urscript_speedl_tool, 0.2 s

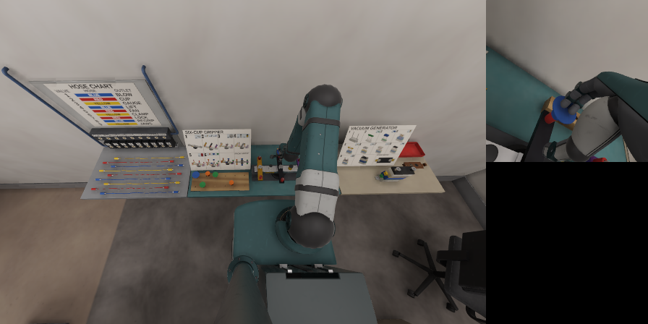R 241 895 525, 0 100 1, 17 -1 98, 56, tips 15 11 124, 24 82 125, 6 81 125. Head 0 62. Camera 1037, 0 88 47, 100 0 0

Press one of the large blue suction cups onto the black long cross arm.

speedl(in_tool([0.000, 0.002, 0.030, 0.00, 0.00, 0.00]), a=5)
rq_move(103)
set_thumb([0.000, 0.000, 0.000])
set_index([0.000, 0.000, 0.000])
set_middle([0.000, 0.000, 0.000])
set_head([0.00, 0.00])
